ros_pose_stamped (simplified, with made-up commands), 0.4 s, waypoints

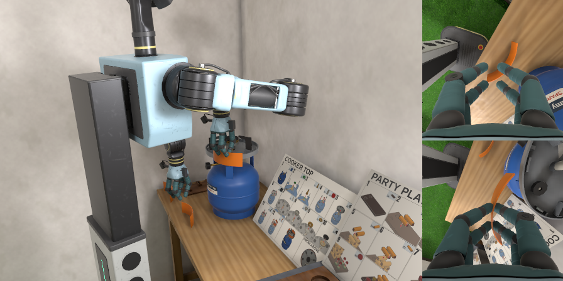R 322 19 1027, 0 -1 -100, 96 29 0, 0, tips 19 -5 131, 19 7 131, -19 5 131, -19 -7 130. L 225 199 822, 1 1 -100, 96 29 1, 14, tips 19 15 131, 19 -15 131, -19 -15 131, -19 15 131. Base. Camera -391 -957 1466, 53 79 -31, 82 -57 -5
right_pose: {position: {x: 0.3223, y: 0.0190, z: 1.0274}, orientation: {x: 0.594, y: 0.805, z: -0.002, w: 0.004}}
right_gripper: {position: 0.0000}
right_thumb: {thumb_x: 0.0188, thumb_y: -0.0052, thumb_z: 0.1308}
right_index: {index_x: 0.0186, index_y: 0.0072, index_z: 0.1312}
right_middle: {middle_x: -0.0186, middle_y: 0.0055, middle_z: 0.1310}
right_ring: {ring_x: -0.0186, ring_y: -0.0072, ring_z: 0.1305}
left_pose: {position: {x: 0.2246, y: 0.1988, z: 0.8221}, orientation: {x: 0.595, y: 0.804, z: 0.004, w: 0.001}}
left_gripper: {position: 0.0140}
left_thumb: {thumb_x: 0.0186, thumb_y: 0.0152, thumb_z: 0.1312}
left_index: {index_x: 0.0186, index_y: -0.0150, index_z: 0.1313}
left_middle: {middle_x: -0.0186, middle_y: -0.0151, middle_z: 0.1313}
left_ring: {ring_x: -0.0186, ring_y: 0.0150, ring_z: 0.1309}
base: {forward: 0.0000, left: 0.0000, turn_left: 0.000}

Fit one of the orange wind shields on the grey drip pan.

right_pose: {position: {x: 0.3801, y: 0.0669, z: 1.0605}, orientation: {x: 0.399, y: 0.917, z: 0.001, w: 0.000}}
right_thumb: {thumb_x: 0.0186, thumb_y: 0.0107, thumb_z: 0.1223}
right_index: {index_x: 0.0186, index_y: -0.0181, index_z: 0.1165}
right_middle: {middle_x: -0.0186, middle_y: -0.0167, middle_z: 0.1176}
right_ring: {ring_x: -0.0186, ring_y: 0.0148, ring_z: 0.1181}
left_pose: {position: {x: 0.2245, y: 0.1988, z: 0.8221}, orientation: {x: 0.595, y: 0.804, z: 0.004, w: 0.000}}
left_gripper: {position: 0.0141}
left_index: {index_x: 0.0186, index_y: -0.0150, index_z: 0.1312}
left_middle: {middle_x: -0.0186, middle_y: -0.0150, middle_z: 0.1314}
left_ring: {ring_x: -0.0186, ring_y: 0.0151, ring_z: 0.1308}
base: {forward: 0.0001, left: 0.0001, turn_left: 0.000}
